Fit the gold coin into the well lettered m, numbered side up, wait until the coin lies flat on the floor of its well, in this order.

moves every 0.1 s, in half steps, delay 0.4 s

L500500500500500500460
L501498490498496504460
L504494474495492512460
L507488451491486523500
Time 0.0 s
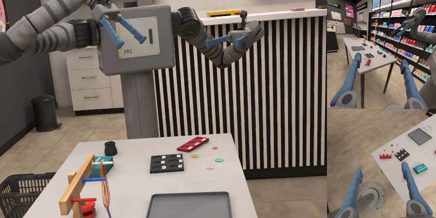C515 R469536607559573466451499413124e361530608 L551549663436507424424502564124e566582782

L510486431490482531460
L509486417488478537460
L508488407488478539460
L504494402491478541462
L501500396491480543500
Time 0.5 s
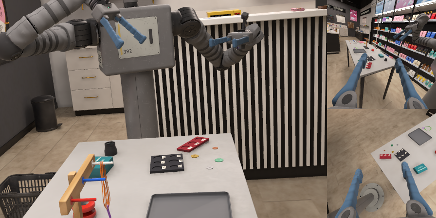C515 R469536607559573466451499413124e361530608 L552548657440499420420497560084e566585780

L497506390493482545500
L491514382495484544500
L484524379499486544500
L476534375503488544500
L470544378507492544500
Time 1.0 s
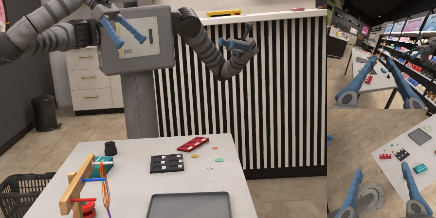C515 R469536607559573466451499413124e361530608 L552546636456477413416476549030e565596768

L466552380509496542500
L461558382512498539500
L457564386516500537500
L457572392522500535500
L457580396530502534500
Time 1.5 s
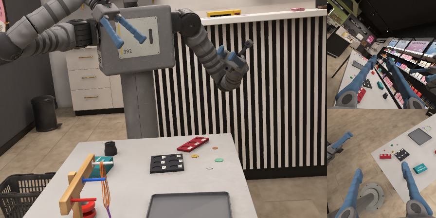C515 R469537607559573466451499413124e361530608 L548553610473465410425449543030e565605748

L456580401534502532500
L456578407538502528500
L457574415542504525500
L457570423543504521500
L459566428545504519500
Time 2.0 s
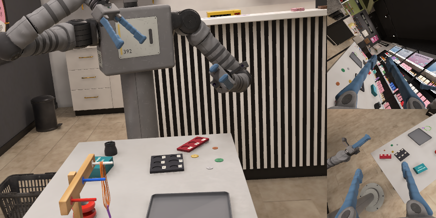C515 R469536607559573466451499413124e361529608 L538566585482471406443425534030e580600725

L460562436547504517500
L462556440547502515500
L467552446547502513500
L467550448549502513500
L467548450549502511500
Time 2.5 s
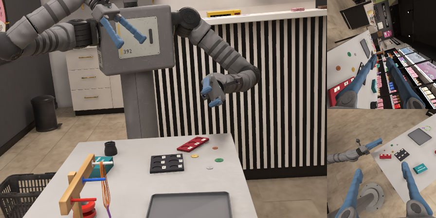C515 R469536607559573466451499413124e361529608 L528581567482496402459409511030e585592703

L467548454549500511500
L469548456549500509500
L469548456549500509500
L469548456549500509500
L467548458549498509500
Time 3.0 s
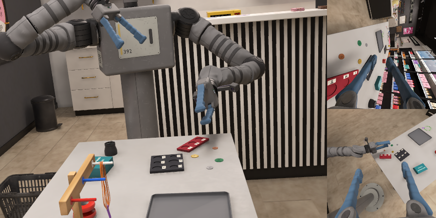C515 R469536607559573466451499413124e361530608 L521592555480528406468408479030e586580683

L467548460549496507500
L472542468542496505500
L478532475532498504500
L487520487520498503500
hold
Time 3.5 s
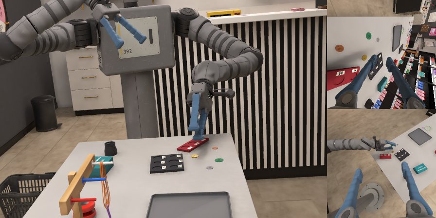C515 R469536607559573466451499413124e361530608 L514603546478558421475419448030e580568665

hold
hold
hold
hold
hold
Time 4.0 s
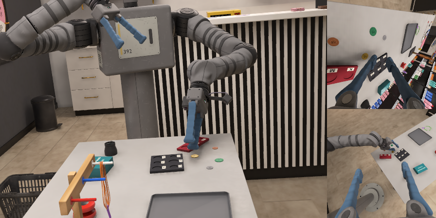C515 R469536607559573466451499413124e361530608 L510608541478571433478429433030e572562654

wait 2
L500512502
L500524504
L500532504
L500528502
L500526502
L500522502
L500516500
hold
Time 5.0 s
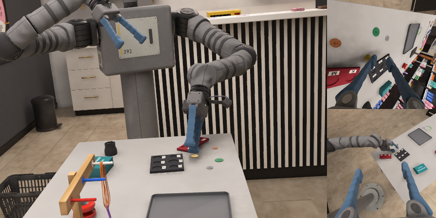C515 R469536607559573466451499413124e361530608 L510612542478571433477430433030e572564655

hold
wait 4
L507504512
L514506525
L523506543
L527506554
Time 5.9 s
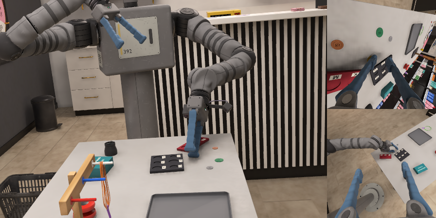C515 R469536607559573466451499413124e361530608 L510615542478571433478429433030e571565655

L534506562
L536508566
L540508566
L542508565
L544508563
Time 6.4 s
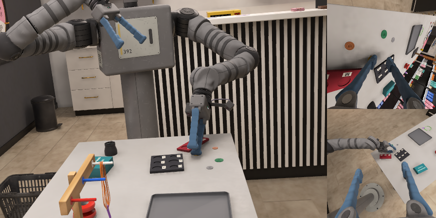C515 R469536607559573466451499413124e361530608 L513615548478570433478429433030e576566660

L546508561
L546508555
L541506552
L533506540
L524506531
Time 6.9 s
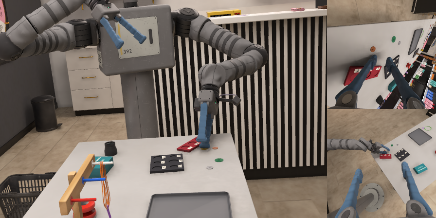C515 R469536607559573466451499413124e361530608 L521615561478570432478429433029e587566671

L515498517
L508490507
L500486494
L495484484
L495490486
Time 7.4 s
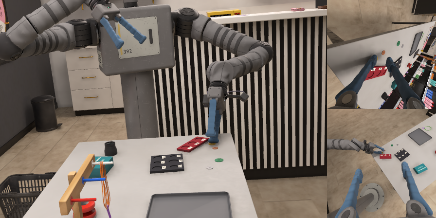C515 R469536607559573466451499413124e361530608 L529615571478570432478429433030e594565681

hold
hold
hold
hold
L500500500
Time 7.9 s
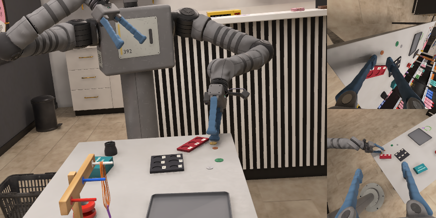C515 R469537607559573466451499413124e361530608 L529613570478571433478429433030e594563680

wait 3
L495506490
L491512485
L489516483
L491518489
L498512494500498500500
L500508500
L507506510
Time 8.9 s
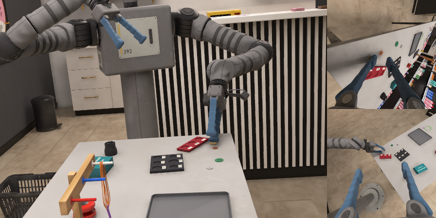C515 R469537607559573466451499413124e361530608 L529614568478571433478430433030e594564679

L513506521
L522506535
L527506546
L523506555
L518508561
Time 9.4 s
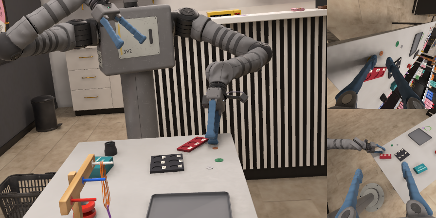C515 R469536607559573466451499413124e361530608 L528615568478571433478429433029e592565678

L512508565
L508506568
L504506564
L504506556
L501508544
